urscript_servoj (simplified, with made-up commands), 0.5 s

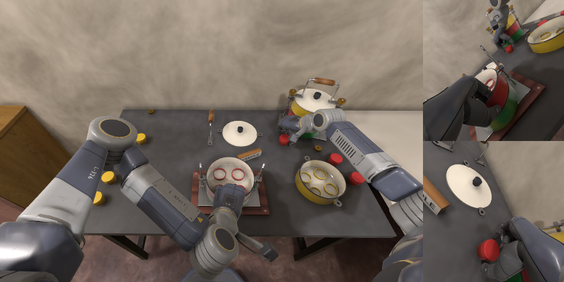R joints 50 62 -81 63 67 -48 -26, 633 -306 813, 9 -15 -98, 85 53 0, 35, tips 15 12 125, 14 80 125, 6 44 74, -10 40 66, -21 39 59. L joints -2 72 -118 117 12 -96 113, 333 -68 860, 26 -7 -96, -91 31 -27, 0, tips 19 -45 122, 21 -57 125, 4 -50 123, -12 -50 121, -27 -51 109. Torso joints 559. Base. Head 0 50. Camera 111 -1 1416, 64 0 -77, 0 -100 0
right: servoj([0.8780, 1.0851, -1.4072, 1.1060, 1.1676, -0.8313, -0.4528])
right: rq_move(163)
right: set_thumb([0.015, 0.012, 0.125])
right: set_index([0.014, 0.080, 0.125])
right: set_middle([0.006, 0.044, 0.074])
right: set_ring([-0.010, 0.040, 0.066])
right: set_little([-0.021, 0.039, 0.059])
left: servoj([-0.0361, 1.2615, -2.0525, 2.0444, 0.2088, -1.6819, 1.9650])
left: rq_move(255)
left: set_thumb([0.019, -0.045, 0.122])
left: set_index([0.021, -0.057, 0.125])
left: set_middle([0.004, -0.050, 0.123])
left: set_ring([-0.012, -0.050, 0.121])
left: set_little([-0.027, -0.051, 0.109])
set_torso([0.559])
set_base([0.000, 0.000, 0.0000])
set_head([0.0017, 0.8712])

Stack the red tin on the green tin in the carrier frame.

right: servoj([0.8781, 1.0871, -1.4063, 1.1071, 1.1685, -0.8332, -0.4517])
right: rq_move(172)
right: set_thumb([0.015, 0.016, 0.125])
right: set_index([0.014, 0.076, 0.125])
left: servoj([-0.0379, 1.2584, -2.0582, 2.0413, 0.2033, -1.6823, 1.9685])
left: set_thumb([0.016, -0.068, 0.110])
left: set_index([0.020, -0.036, 0.115])
left: set_middle([0.005, -0.043, 0.119])
left: set_ring([-0.012, -0.051, 0.121])
left: set_little([-0.027, -0.050, 0.108])
set_base([0.000, 0.000, 0.0001])
set_head([0.0006, 0.8710])
